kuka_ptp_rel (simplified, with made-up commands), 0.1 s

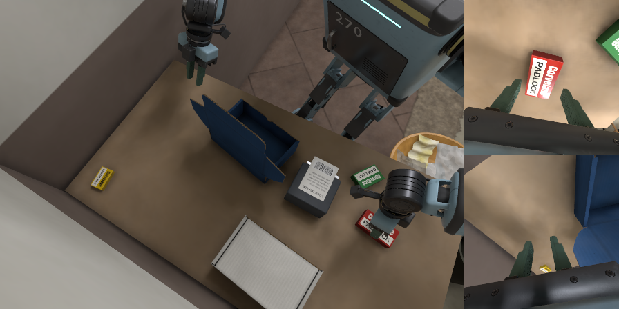R joints 66 45 -37 120 55 -102 39, 496 -253 169, 34 7 -94, -19 98 0, 30. L joints 116 74 -121 130 -113 83 -17, 328 392 64, -6 25 -97, -98 -22 0, 69. Torso joints 440. Base. Camera 694 264 818, -20 -34 -92, -81 59 -5

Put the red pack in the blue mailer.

L: PTP_REL {A1 -1.28, A2 -0.40, A3 -0.36, A4 -0.86, A5 -1.13, A6 -1.22, A7 -0.01}
